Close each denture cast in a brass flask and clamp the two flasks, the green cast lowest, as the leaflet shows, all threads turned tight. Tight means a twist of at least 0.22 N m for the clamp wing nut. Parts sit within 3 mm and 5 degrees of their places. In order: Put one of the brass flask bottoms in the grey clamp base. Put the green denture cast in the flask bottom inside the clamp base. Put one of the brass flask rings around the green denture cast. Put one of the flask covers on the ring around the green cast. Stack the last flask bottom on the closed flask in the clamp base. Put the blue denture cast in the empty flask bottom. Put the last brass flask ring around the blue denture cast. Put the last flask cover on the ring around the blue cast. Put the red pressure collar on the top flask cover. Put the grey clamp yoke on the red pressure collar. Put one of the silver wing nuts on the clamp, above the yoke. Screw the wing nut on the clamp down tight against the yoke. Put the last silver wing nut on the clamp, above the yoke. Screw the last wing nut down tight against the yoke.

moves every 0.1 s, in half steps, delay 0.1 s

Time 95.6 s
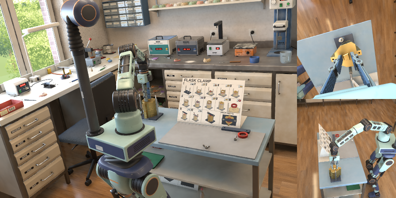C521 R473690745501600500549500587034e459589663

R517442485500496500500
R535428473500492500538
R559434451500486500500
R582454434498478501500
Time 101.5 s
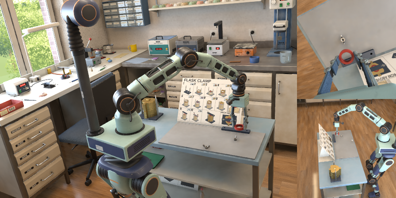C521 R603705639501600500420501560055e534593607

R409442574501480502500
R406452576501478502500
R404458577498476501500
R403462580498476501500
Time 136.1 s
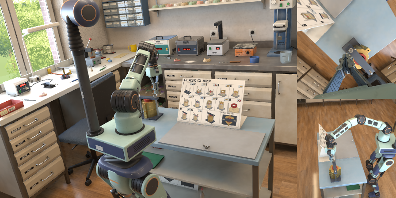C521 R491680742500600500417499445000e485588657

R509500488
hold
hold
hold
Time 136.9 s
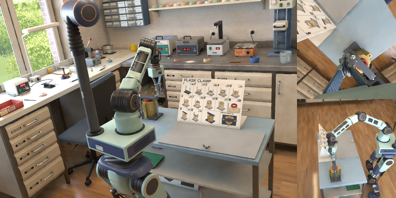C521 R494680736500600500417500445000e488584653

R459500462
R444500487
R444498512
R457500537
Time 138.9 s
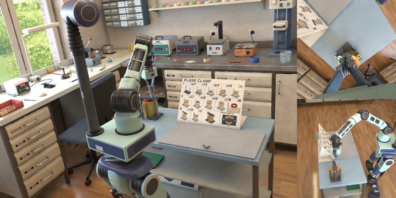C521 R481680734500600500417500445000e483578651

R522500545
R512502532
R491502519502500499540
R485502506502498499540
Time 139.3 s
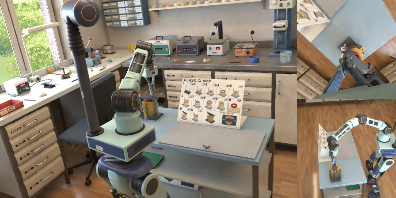C521 R482681743500600499417499445000e481587658

R494500501502500499540
R502500499500500500540
R502500499500500500529
hold
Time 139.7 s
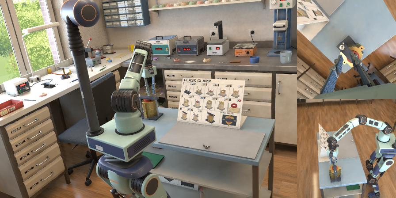C521 R481681743500600500417500445038e480587658

R500500500
hold
R503502498500502500500
R518508487500516500500
R534514475500530500500
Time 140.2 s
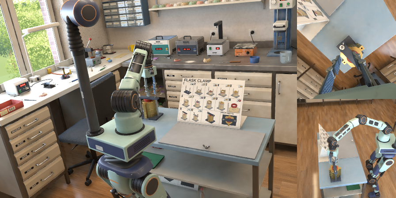C521 R481681743500600500416500445046e480587658

R533510469500538500500e522478478
R521502472500544500500
R508498482500566500500
R501500495500590500463
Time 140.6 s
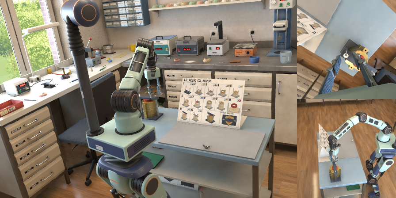C521 R487683737500600500405500470046e484583654

R500500500500602500500
R501500502500602500500
R500498500500602500500
R500500500499602498500
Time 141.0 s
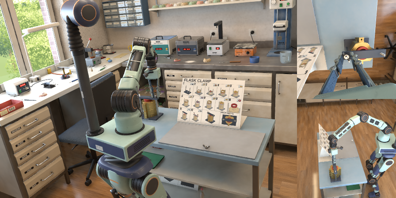C521 R488683736500600500408500540022e479581655

R500500500499602498500
R500500500502602499500
R500500500502600499500
R500500500499602498500
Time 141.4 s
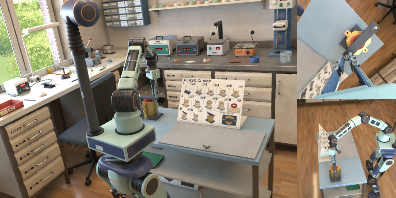C521 R488683736500600500462500593017e474580655

R500500500499604498500
R500500500500596500500
R500498500502560499500
hold
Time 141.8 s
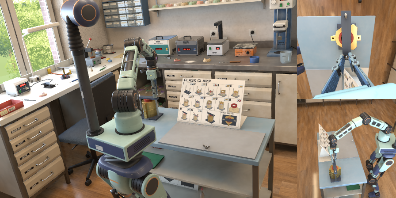C521 R488683736500600500533500594017e469580657

hold
hold
hold
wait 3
R500498500500504500529
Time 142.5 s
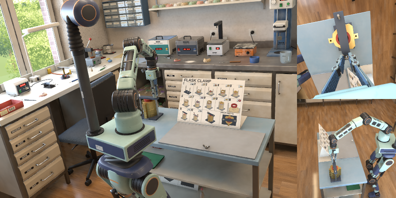C521 R488683736500600500542500591017e468580657

hold
R500498500
hold
hold
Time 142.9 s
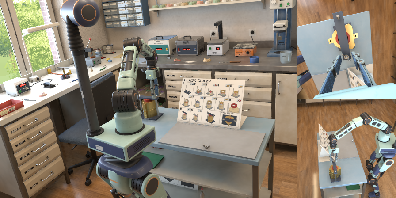C521 R488682736500600500543500590046e468580657

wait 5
R500502500
hold
hold
hold
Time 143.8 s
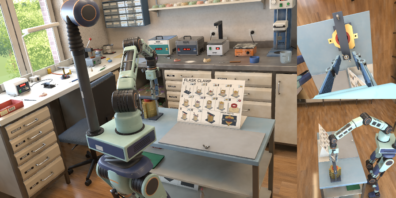C521 R488683736500600500543500590047e468580657

R500486500
R501470497500500500510
R506450487500494500500
R516442472500490500500
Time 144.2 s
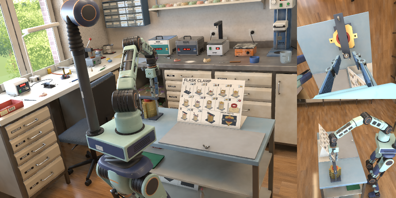C521 R488678736500600500543500590050e468579656

R528452449500486500500
R535468433500484500500
R527484443498488501500
R518494464
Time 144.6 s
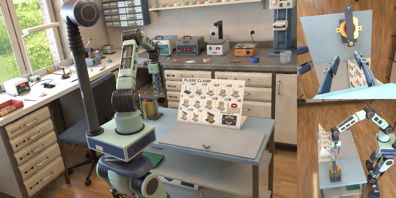C521 R494669724500600501533499594057e470568647

R509502483497498499500
hold
R500500500500500500500
hold
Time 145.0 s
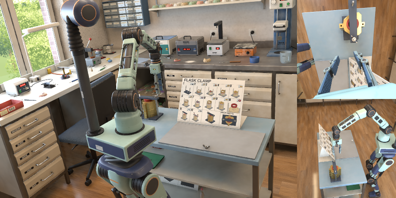C521 R496669721500600500531500595057e470565644

hold
B499501500
B499505500
B498512500
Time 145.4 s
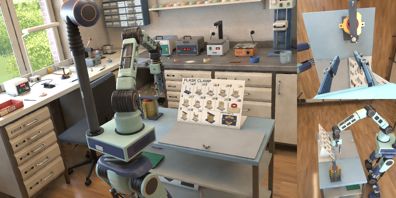C521 R495669721500600500532500595057e470565643

B497520500
B495527500
B495530500
B495529500
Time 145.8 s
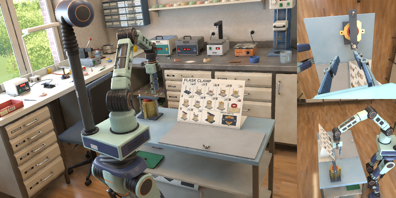C521 R487669726500600500532500595057e463565647

B496524500
B497518500
B498510500
hold
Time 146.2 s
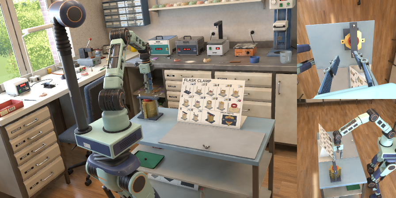C521 R478669731500600500532500595057e454565653

R502500499
hold
hold
hold
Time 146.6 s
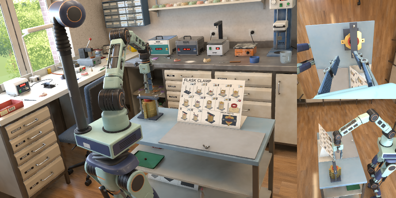C521 R478669731500600500532500595057e453565653

hold
R508504486
R520510470500496500500
R536516447500492500500
R545524427500486500500
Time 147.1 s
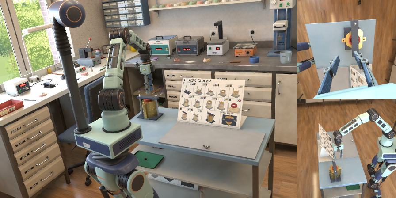C521 R480670727500600500531500595057e454564651

R558530408500474500500
R565532397500464500500
R567534393500460500500
R566536392498458501500
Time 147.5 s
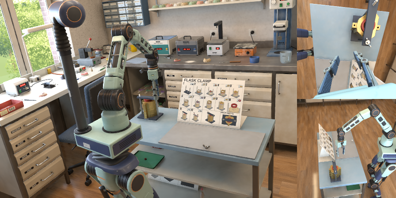C521 R492676709500600501513499599057e459558642

R566536392498458501500
R567534393498458501500
R566534394500458500500
R567536393499458498500
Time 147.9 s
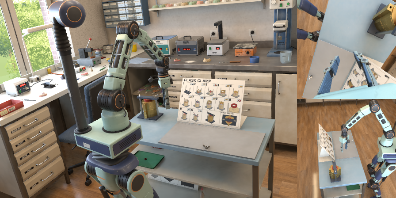C521 R507684685500600500481499598057e468555633

R566536394499458498500
R566534394498458501500
R567534393498458501500
R567536393500458500500
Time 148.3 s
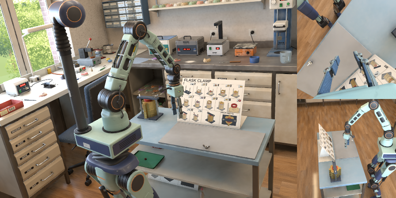C521 R521692662500600500452500588057e478555623

R567536393499458498500
R566534394499458498500
R567534393500458500500
R567534396500460500500
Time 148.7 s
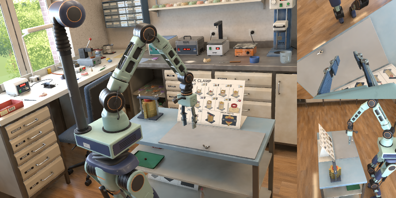C521 R536700639500600500427500568057e490559612

R562532404499470498500
R554528418499480498500e538528445
R537520441499490498500e527522459
R523512461499496498500e516512476
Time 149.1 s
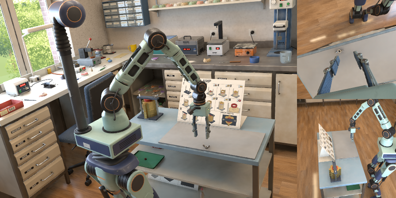C521 R549707618500600500413499550057e501566599

R510504482499498498500e506504494
hold
R500500500
hold
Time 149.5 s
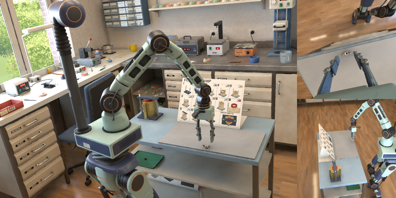C521 R552708613500600500412500548057e503567596

hold
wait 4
R501500502
hold
hold
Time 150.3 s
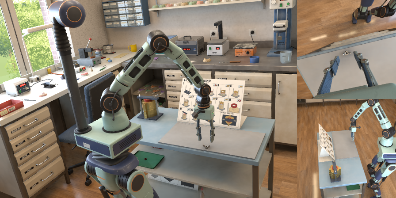C521 R552708613500600500412500548057e503567596

hold
R500510500500502500500
R500520500500506500500
R501532502500506500500
R501538502500504500500
